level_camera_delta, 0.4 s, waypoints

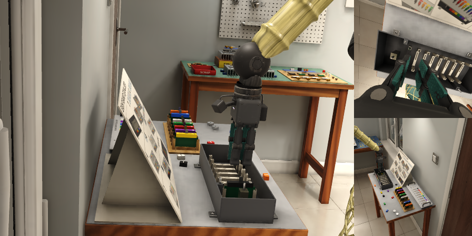R 182 401 1112, -1 100 0, -7 0 100, 25. Camera 517, 2 28 96, 100 -7 0

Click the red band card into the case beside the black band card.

R452500658501500499500
